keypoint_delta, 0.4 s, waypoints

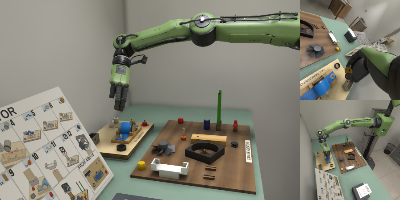R -115 270 917, -21 98 -4, 8 -2 -100, 16, tips 15 29 124, 24 61 126, 6 61 125, -10 44 55. Base. Camera 428, -1 27 96, 100 3 0

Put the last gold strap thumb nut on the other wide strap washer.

R499543501502499484500500514t502517495i498490497m500493498r500500500 B500500500
